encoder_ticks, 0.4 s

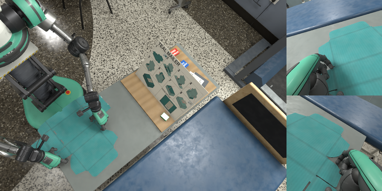R joints 38 37 -32 85 49 -63 28, 580 -207 14, -14 31 -94, 99 1 -15, 43, tips 15 8 118, 14 87 118, 6 44 74, -10 40 67, -22 39 59. L joints 52 18 -49 72 38 -61 45, 615 37 14, -14 -32 -94, -99 0 15, 42, tips 15 -8 118, 15 -86 119, 6 -44 74, -10 -40 66, -22 -39 59. Torso joints 238. Base. Camera 889 -64 1141, -15 36 -92, 78 62 12
2480,2467,1683,3012,2602,1335,2364,43,15,8,118,14,87,118,6,44,74,-10,40,67,-22,39,59,2645,2251,1487,2862,2475,1349,2558,42,15,-8,118,15,-86,119,6,-44,74,-10,-40,66,-22,-39,59,238,0,0,2048

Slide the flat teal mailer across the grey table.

2486,2460,1677,3000,2604,1330,2361,43,15,8,118,15,86,119,6,44,74,-10,40,67,-21,39,59,2646,2249,1488,2849,2482,1349,2552,42,15,-8,118,15,-85,119,6,-44,74,-10,-40,67,-21,-39,59,238,-30,-43,2118
